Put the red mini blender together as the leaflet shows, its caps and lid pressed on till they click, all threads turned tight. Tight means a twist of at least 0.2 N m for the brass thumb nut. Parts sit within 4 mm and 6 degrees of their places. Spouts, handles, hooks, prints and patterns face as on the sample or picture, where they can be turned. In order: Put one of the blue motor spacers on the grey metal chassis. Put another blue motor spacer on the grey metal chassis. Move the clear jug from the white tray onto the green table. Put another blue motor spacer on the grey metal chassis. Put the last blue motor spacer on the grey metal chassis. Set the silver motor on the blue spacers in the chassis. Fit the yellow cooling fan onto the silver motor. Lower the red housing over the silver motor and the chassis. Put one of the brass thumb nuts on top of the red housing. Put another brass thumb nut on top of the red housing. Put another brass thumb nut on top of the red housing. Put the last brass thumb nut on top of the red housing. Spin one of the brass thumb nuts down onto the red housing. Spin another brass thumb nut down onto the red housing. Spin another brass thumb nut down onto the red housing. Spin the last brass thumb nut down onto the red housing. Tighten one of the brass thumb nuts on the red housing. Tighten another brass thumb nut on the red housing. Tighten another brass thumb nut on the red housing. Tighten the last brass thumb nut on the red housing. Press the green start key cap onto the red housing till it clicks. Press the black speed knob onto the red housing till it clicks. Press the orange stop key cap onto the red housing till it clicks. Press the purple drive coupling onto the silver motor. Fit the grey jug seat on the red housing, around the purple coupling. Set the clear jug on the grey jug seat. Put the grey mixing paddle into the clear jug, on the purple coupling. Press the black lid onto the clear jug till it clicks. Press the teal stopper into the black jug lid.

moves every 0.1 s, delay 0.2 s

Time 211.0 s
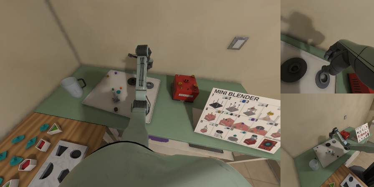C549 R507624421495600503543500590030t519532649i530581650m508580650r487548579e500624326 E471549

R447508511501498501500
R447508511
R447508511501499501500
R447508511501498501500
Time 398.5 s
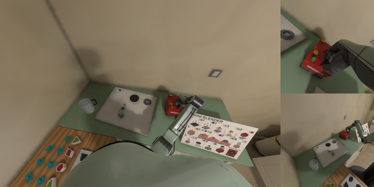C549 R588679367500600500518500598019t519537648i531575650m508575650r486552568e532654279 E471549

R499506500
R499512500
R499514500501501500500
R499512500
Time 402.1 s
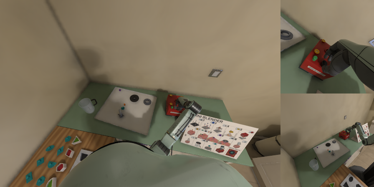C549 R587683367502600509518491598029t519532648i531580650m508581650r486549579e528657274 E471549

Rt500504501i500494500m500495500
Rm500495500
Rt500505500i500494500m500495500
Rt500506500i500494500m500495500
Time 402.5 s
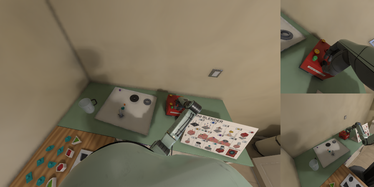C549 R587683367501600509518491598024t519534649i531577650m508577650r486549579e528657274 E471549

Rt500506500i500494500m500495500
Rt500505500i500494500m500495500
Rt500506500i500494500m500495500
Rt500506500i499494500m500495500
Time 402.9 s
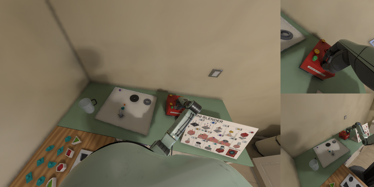C549 R587683367501600509518491598009t519541649i531569650m508570650r486549579e528657274 E471549

Rt500506500i499495500m500494500
Rt500506500m500495500
R500503500t501512496i499493497m500494497r500500499
R500507500t503528488i497485494m499488493r500500497
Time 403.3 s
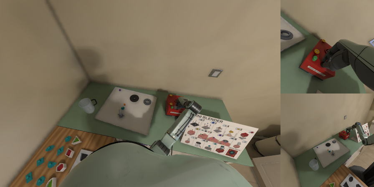C549 R587683367501600509518491598000t519547649i530563651m508564650r486549579e528657274 E471549

R499510500t507543476i494478489m498481488r500500496
R499513501t507546472i493478488m498481488
R500516502t508545473i493480489m498483489r500500497
R501518503r500500497
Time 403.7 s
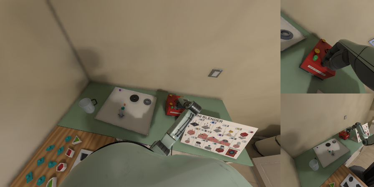C549 R587684367502600509518491598000t519551648i531557649m508558647r486549576e528658275 E471549

Rr500500497
Rr500501497
R500514503r500501497
R500510503r500501497
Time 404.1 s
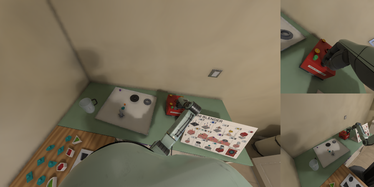C549 R588684368502599510518490598000t519551648i531557648m508558647r486549572e529658276 E471549

R500506503r500501497
R500503503r500501498
R500502503r500501498
Rr500501499
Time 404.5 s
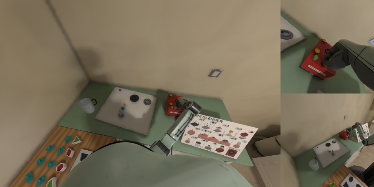C549 R587684367501600509518491598000t519551648i531557648m508558647r486551568e528658275 E471549

hold
hold
R497491503t507539478i494484492m498487492r500500501
R491482505500501499500t503518491i498497497m500499497r500498505
R475486508500504499500t500493500i499512501m501513502r500497508
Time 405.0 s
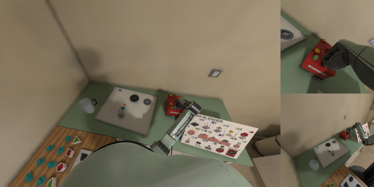C549 R587684367501600508518492598000t519552648i531557649m508558647r486552567e528658275 E471549

R459497509500506500500t500483501i500516501m500517502r500499506
R450505511500507500500i501515501r500499507
R450508512500507500500i500509501r500499506
R451510512500508501500m499502501r500499504
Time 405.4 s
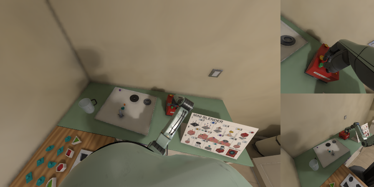C549 R574680370503600508525491597010t520542648i531571650m509573649r486549575e522659274 E471549

R451510512499508501500i499501500
R451510512499507500500
R450509512500507500500
R450510511500507500500
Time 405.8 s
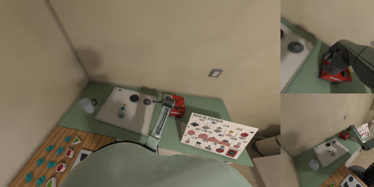C549 R552684375503600507536492593022t520536648i531577650m508577650r486548580e510663271 E471549

R451510512500507501500
R452510512500507501500
R451510512500507500500
R450510512500507500500
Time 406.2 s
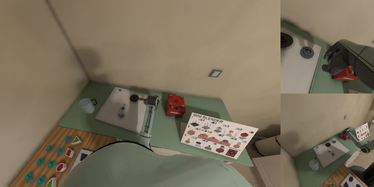C549 R530688380504600507547492588022t520535648i531577650m508577650r486548580e502665270 E471549

R451509512500507501500
R451509512499507501500
R451509512499507501500
R451510512500507501500
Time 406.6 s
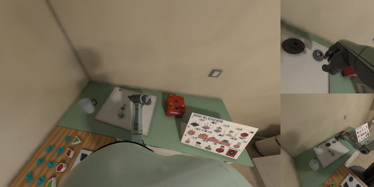C549 R506693386505600505557493582022t520535648i531577650m508577650r486548580e493664274 E471549

R451509512500507501500
R451509511500507501500
R451509512500507500500
R451510512499507500500
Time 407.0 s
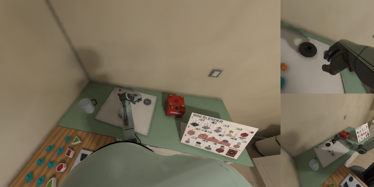C549 R484697391504600505566494575022t520535648i531577650m508577650r486548580e485660281 E471549

R451510512500507501500
R454513511500506501500
R460516509500505501500
R475520506500504501500
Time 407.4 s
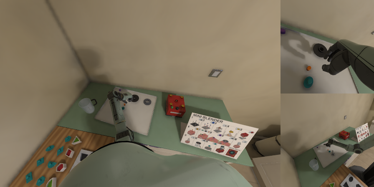C549 R465701396505600504573494568022t520535648i531577650m508577650r486548580e477655289 E471549

R490521502
R498514500
R500504500
hold
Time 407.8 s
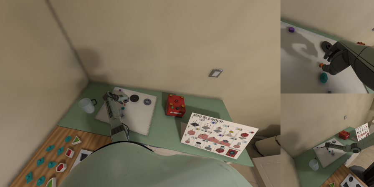C549 R456710398505600503576494564022t520535648i531577650m508577650r486548580e470650295 E471549

hold
R500507500
R500514500
R501515499
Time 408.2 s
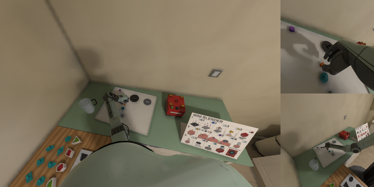C549 R456711398504600504576494564022t520535648i531577650m508577650r486548580e470650295 E471549

R500512499
R500511499
R500509500
R500505500
